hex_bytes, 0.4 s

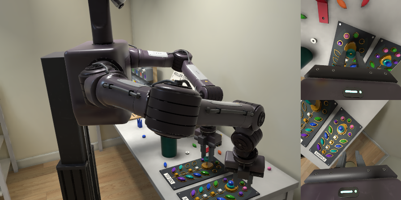R 272 540 668, 10 96 25, 93 0 -37, 28. L 215 602 927, 0 100 0, 60 0 -80, 29. Base. Camera 1460, -2 33 94, 100 5 0

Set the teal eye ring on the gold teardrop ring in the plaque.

8097F0803800800800BDC7FD7EF7FF800800800FFF800800800
